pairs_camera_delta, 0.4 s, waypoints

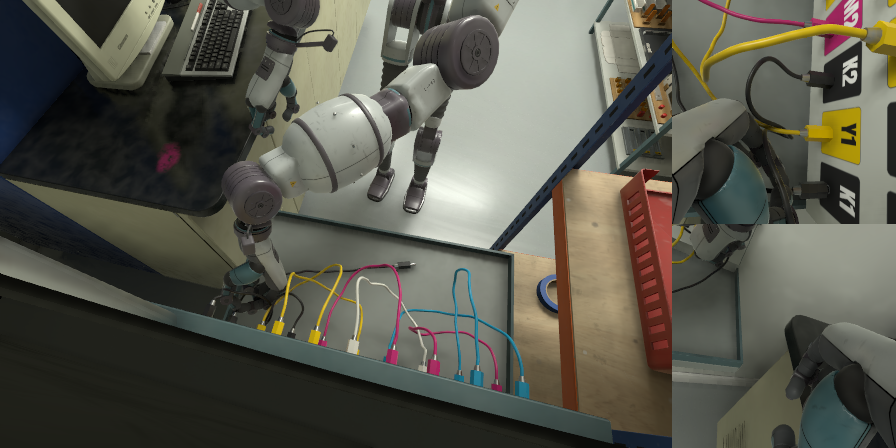R -137 -235 789, 5 44 90, -69 66 -29, 17, tips 24 32 133, 25 85 135, 8 54 93. L -196 165 653, -65 72 25, -68 -40 -62, 0, tips 26 -48 133, 28 -65 136, 9 -56 78. Base. Camera 1539, -7 -46 -88

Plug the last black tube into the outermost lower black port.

R: position x=+0 y=+1 z=+0 thumb thumb_x=+0 thumb_y=+0 thumb_z=+0 index index_x=+0 index_y=+0 index_z=+0 middle middle_x=+0 middle_y=+0 middle_z=+0 | L: position x=-3 y=+13 z=-6 rotation rx=+0.0 ry=+0.1 rz=+0.0 grip=+1 thumb thumb_x=+2 thumb_y=-21 thumb_z=-13 index index_x=+5 index_y=+22 index_z=-16 middle middle_x=+0 middle_y=+0 middle_z=+0 | base forward=+0 left=+0 turn_left=+0.0
